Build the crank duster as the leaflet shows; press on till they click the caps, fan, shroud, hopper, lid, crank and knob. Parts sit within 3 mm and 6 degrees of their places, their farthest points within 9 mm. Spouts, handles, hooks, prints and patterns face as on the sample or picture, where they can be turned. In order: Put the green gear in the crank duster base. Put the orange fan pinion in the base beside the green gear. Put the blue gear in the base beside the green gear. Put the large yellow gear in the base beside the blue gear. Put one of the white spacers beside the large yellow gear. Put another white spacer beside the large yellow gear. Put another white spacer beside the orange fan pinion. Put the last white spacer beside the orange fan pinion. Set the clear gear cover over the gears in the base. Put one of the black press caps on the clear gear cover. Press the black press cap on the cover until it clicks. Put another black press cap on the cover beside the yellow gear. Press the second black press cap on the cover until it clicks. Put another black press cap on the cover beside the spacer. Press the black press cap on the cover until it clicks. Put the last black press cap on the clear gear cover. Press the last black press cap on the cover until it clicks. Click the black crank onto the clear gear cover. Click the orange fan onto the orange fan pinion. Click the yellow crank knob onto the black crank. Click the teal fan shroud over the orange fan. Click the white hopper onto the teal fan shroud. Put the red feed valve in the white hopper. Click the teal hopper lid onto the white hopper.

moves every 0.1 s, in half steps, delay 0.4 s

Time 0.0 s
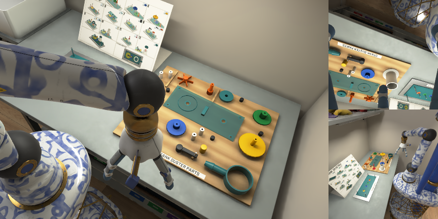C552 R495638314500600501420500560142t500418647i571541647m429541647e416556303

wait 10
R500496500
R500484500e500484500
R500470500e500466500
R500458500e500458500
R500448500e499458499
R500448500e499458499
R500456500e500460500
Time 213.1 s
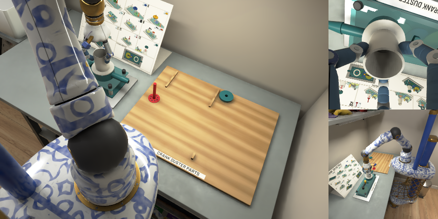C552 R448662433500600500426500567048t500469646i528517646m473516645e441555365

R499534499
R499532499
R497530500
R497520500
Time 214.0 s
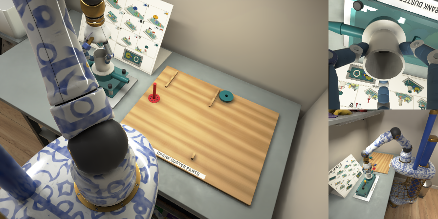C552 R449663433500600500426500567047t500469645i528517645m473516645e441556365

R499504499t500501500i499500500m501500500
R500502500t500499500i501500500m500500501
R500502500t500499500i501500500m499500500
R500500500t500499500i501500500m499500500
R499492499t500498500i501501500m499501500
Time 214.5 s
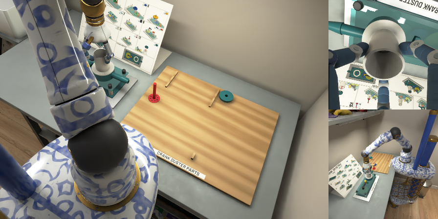C552 R449662433500600500426500567048t500468645i529517645m473516645e441555365

R500472500t500497500i502502500m498501500
R506450497t500498499i501501500
R524440490t500499500m498501500e512470475
R545442481t500498500i501500500m497501500
R570466471500502500500t500498501i502500501m497501500
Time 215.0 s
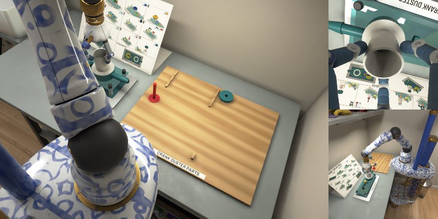C552 R448661433500600500426500567055t500465646i531519645m470518646e441555365

R592494463500506500500t500498501
R598516460500506500500
R598528460500506500500t500499501m499501501e534492503
R597532461500506500500e531498509
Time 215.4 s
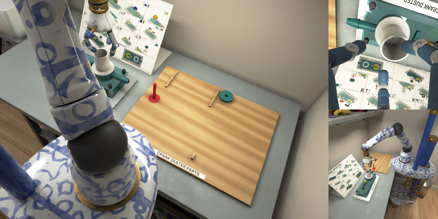C552 R456649430500600500426499567059t500462645i532520645m468519646e445548359

R594536461500506500500
R592540463
R587540465500504497500
R564540474
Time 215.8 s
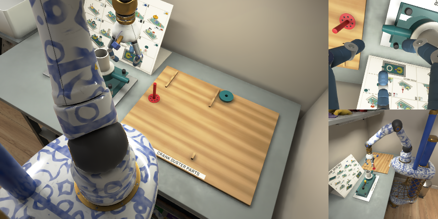C552 R478653421499600501429499571063t500460647i534520646m466520646e454544358

R537538483
R516522493
hold
R500500500500500500500
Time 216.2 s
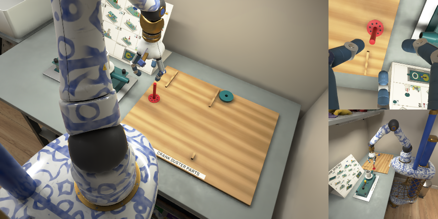C552 R497662414500600501432499573063t500460647i534520646m465520647e463545362

hold
Rt500503500i498499500m503498500
Rt500506500i496498500m505497500
R500500500i496498500
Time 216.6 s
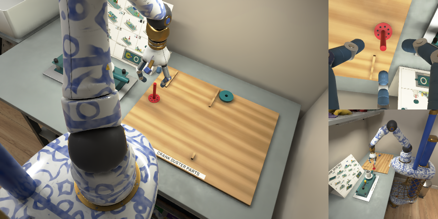C552 R501666412500600501432499573063t500460647i534520646m465520647e466546364

Rt500506500i496498500m505497500
Rt500506500i496498500m505497500
Rt500506500i496498500m505497500
R500500500t500506500i496498500m505497500
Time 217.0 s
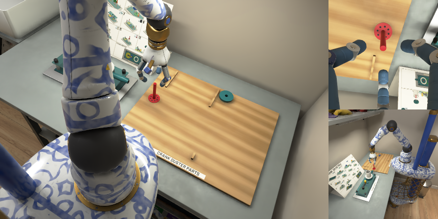C552 R501666413500600501432499573056t500464647i532519646m469518647e466547365

Rt500506500i496497500m505497500
R501502501t500506500i496497500m505497500
R501514501t500506500i496498500m505497500
R500526500t500506500i496498500m505497500
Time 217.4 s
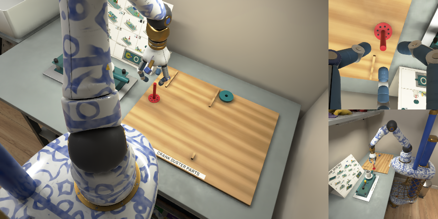C552 R501666413500600501432499573044t500471647i527516646m474515647e466547365

R500532500t500506500i496498501m505497500e500518520
R500532500t500506500i496498501m505497500e500520520
R499524501t500506500i496497500m505497500e503514514
R500514500t500506500i495497500m505497500e503508509
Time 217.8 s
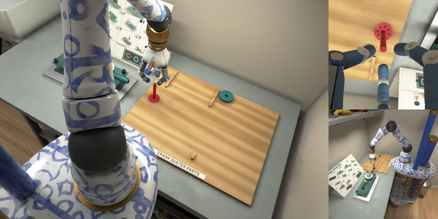C552 R501668413500600501432499573031t500479647i523513646m480512647e466547366

R501506499t500506500i495497500m505497500
Rt500506500i495497500m505497500
Rt500506499i494497499m505497499
Rt500503499i494497499m506497499
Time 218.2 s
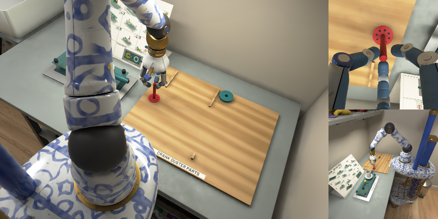C552 R501674413500600501432499573018t500487647i518511647m486509647e467551369

R500498500t500503498i495497497m505497497
R499484501t500506496i491495495m509495494
R493466504t500507496i491494494m510495494
R479444510i491495495m509495495
